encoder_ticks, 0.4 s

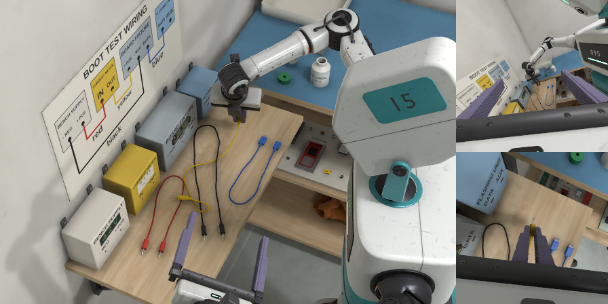R joints 114 68 -120 105 -102 94 128, 424 -471 65, -2 -38 -92, -100 5 0, 11. L joints 48 42 0 107 -49 84 -48, 379 145 402, -5 -100 -7, -95 7 -32, 128. Torso joints 336. Camera 279 835 1427, 9 -65 -75, -99 -12 -1
3341,2824,679,3248,892,3117,3507,11,2589,2521,2052,3268,1492,3002,1504,128,336

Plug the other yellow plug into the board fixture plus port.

3359,2783,677,3291,883,3070,3390,0,2591,2522,2051,3267,1492,3002,1505,128,335
